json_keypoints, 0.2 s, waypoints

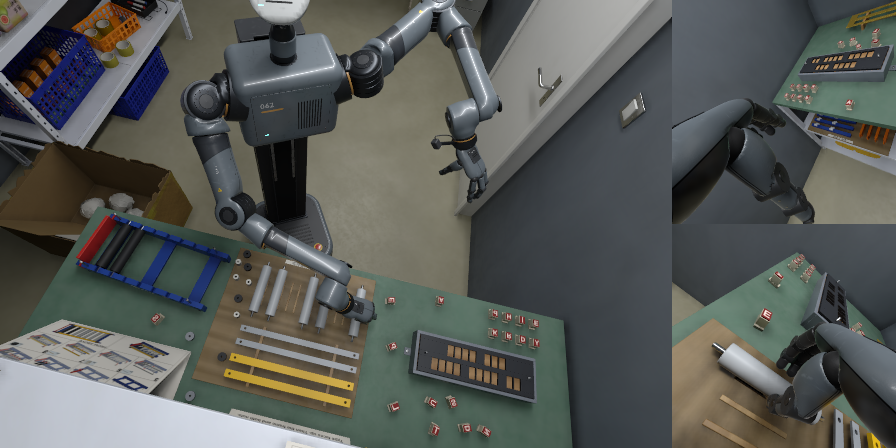R 632 78 49, 0 0 -100, 50 86 0, 35, tips 17 21 123, 26 73 125, 6 72 125, -13 40 66. L 399 442 324, 0 0 -100, -90 -43 0, 96, tips 17 13 122, 29 -106 123, 6 -107 125, -18 -107 121. Base. Camera 788 -160 1178, -38 21 -90, 31 95 9
{"right": {"points": [631.8, 77.7, 169.0, 618.5, 54.5, 48.9, 646.0, 101.6, 49.1], "thumb": [17.0, 21.5, 123.3], "index": [25.9, 72.7, 124.5], "middle": [5.6, 72.3, 124.5], "ring": [-13.1, 40.3, 66.4]}, "left": {"points": [399.1, 442.5, 444.2, 347.1, 417.4, 324.1, 451.7, 467.5, 324.3], "thumb": [16.9, 12.6, 122.0], "index": [29.1, -106.0, 123.5], "middle": [5.6, -106.9, 124.6], "ring": [-18.0, -107.0, 121.0]}, "base": [0.0, 0.0, 0.000]}

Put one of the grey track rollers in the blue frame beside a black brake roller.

{"right": {"points": [631.0, 78.3, 154.8, 617.7, 55.2, 34.7, 645.3, 102.3, 35.0], "thumb": [17.1, 21.3, 123.4], "index": [25.6, 72.1, 124.5], "ring": [-13.4, 41.0, 65.6]}, "left": {"points": [399.0, 442.4, 444.2, 347.0, 417.3, 324.1, 451.6, 467.3, 324.3]}, "base": [0.0, 0.0, 0.001]}
